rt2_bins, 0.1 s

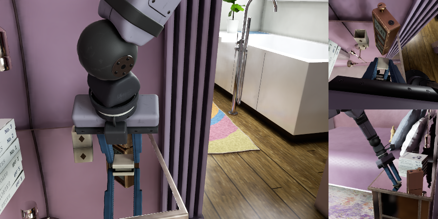R 547 -158 22, 1 -53 -85, -100 -3 1, 41. Camera 488 323 310, -4 -93 -37, -100 3 3

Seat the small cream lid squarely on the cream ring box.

0 128 128 132 128 128 129 181
